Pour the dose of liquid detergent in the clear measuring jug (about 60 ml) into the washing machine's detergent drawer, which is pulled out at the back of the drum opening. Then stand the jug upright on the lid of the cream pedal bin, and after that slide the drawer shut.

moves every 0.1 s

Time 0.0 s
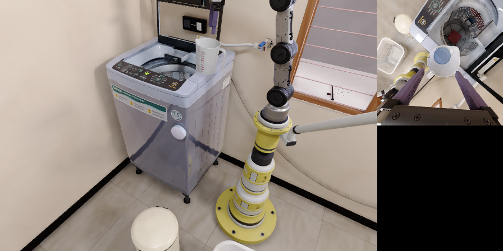C541 R525591523495600504494496600080e582548475

hold
R501500500501501501500
R502500499501503503500
R504501498502506505500
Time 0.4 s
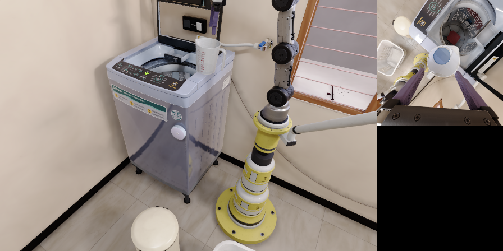C541 R526591523492600505497495600080e583547474

R506502496504509508495
R509504494505514511500
R513507492505519514497
R516513491503522514500
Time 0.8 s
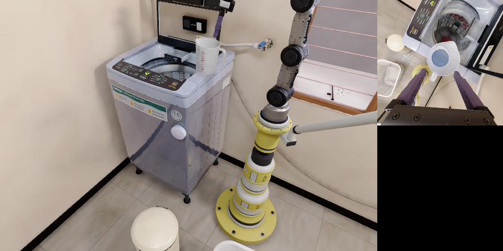C541 R531594520477596516523489597072e596545463

R517518491499523512500
R516520493497520509500
R513520495497516506500
R509516496498511503500
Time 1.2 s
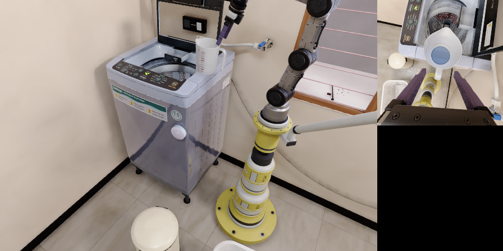C541 R537602517471594520550497587072e606546453

R506510498499507501497
R503505499499504500497
R501502500
hold
hold
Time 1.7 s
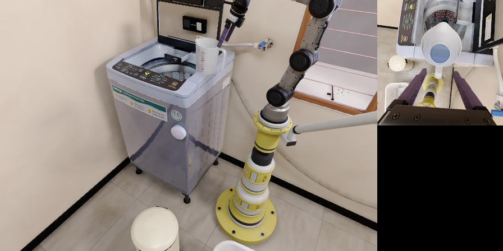C541 R538604517471594520554498584069e607547452

hold
hold
R500505500
R500510499500499501494
R501519498
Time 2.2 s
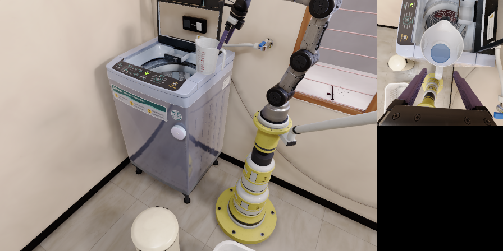C541 R538608516470593520554499584063e607547451

R501526498500499500489
R501527498500498500500
R501525498500498500495
R501522499
